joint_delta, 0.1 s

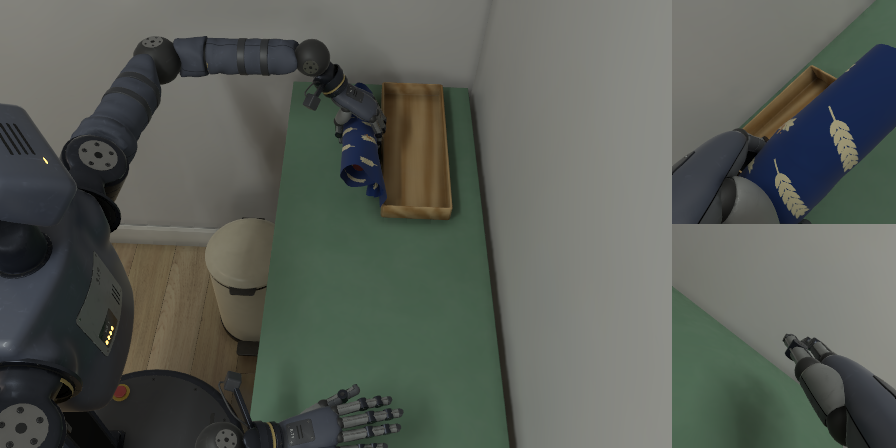R joints 62 58 -90 137 -7 -67 91, 492 -131 55, 51 17 -85, 84 14 53, 30, tips 55 104 75, 27 143 96, 4 154 102, -17 145 97, -40 121 88. L joints 61 82 -59 87 92 -55 -9, 540 512 79, 0 -1 -100, -98 19 0, 55, tips 19 -13 124, 19 -89 126, 3 -77 128, -13 -81 122, -28 -84 109. Torso joints 590. Base. Camera 461 -510 1107, 2 61 -79, 100 -2 1

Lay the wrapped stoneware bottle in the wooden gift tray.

R501503501503501500500499i500500500m500500500r500499500l499502497 L563490440431535496432485t500462491i502515501m501523494r500505499l500504501 T499 B500500500
